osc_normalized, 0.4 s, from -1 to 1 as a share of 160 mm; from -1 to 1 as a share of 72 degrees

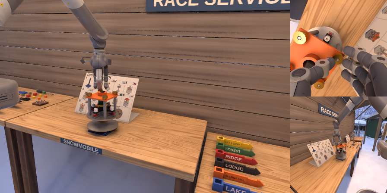R 631 -90 248, 0 -1 -100, 88 47 0, 14, tips 0 -20 176, 30 18 178, 0 18 178, -30 18 178. Base. Camera -290 -714 496, 90 34 -27, 36 -93 5

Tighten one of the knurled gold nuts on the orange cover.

[-0.010, 0.003, -0.004, 0.003, 0.003, 0.661, 0.81, 0.000, 0.000, 0.000, 0.000, 0.000, 0.000, 0.000, 0.000, 0.000, 0.000, 0.000, 0.000, 0.000, 0.000, 0.000]
